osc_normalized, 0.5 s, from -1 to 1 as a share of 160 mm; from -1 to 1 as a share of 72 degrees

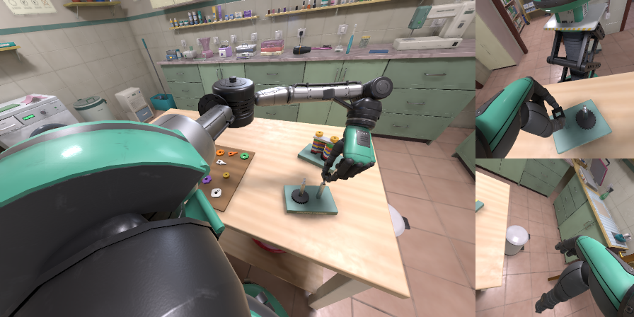R 417 -107 1144, 0 0 -100, 100 0 0, 96, tips 15 -12 123, 21 106 124, 4 106 125, -13 107 122, -28 104 102. L 448 193 939, -26 22 -94, 64 77 0, 9, tips 15 -29 125, 15 -62 126, 7 -44 68, -10 -41 60, -22 -40 54. Base. Head 56 38. Camera 107 71 1292, 35 65 -67, 82 -56 -11

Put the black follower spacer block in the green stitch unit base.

[0.000, 0.000, 0.000, 0.000, 0.000, 0.000, -1.00, 0.000, 0.000, 0.000, 0.000, 0.000, 0.000, 0.000, 0.000, 0.000, 0.000, 0.000, 0.000, 0.000, 0.000, 0.000, 0.004, 0.002, -0.215, 0.000, 0.000, 0.000, 1.00, 0.000, 0.000, 0.000, 0.000, 0.000, 0.000, 0.000, 0.000, 0.000, 0.000, 0.000, 0.000, 0.000, 0.000, 0.000, 0.000, 0.000, 0.000, 0.000, 0.000]
